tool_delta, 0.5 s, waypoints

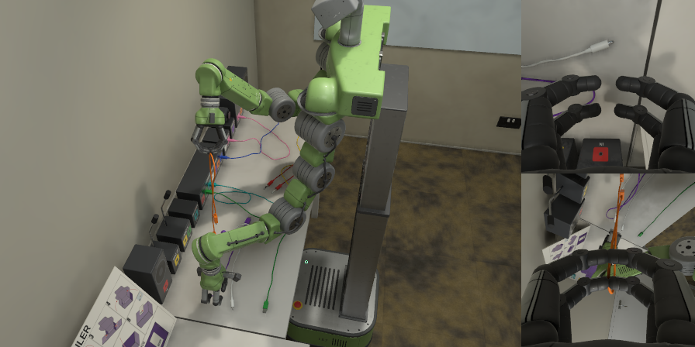R -206 977 1107, -8 85 -53, 96 21 20, 0, tips 19 -5 131, 18 4 131, -18 7 132, -18 -7 132. L -197 1325 803, 0 100 0, -23 0 -97, 14, tips 19 15 130, 18 -15 130, -18 -16 130, -18 15 130. Base. Camera 2249, -3 70 72, 100 4 0

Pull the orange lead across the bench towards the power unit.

R480492457513501433500t500517486i500474478m500473478r500527478 L500500500500500500501t500500500i500499500m500500500r500501500 B500500500
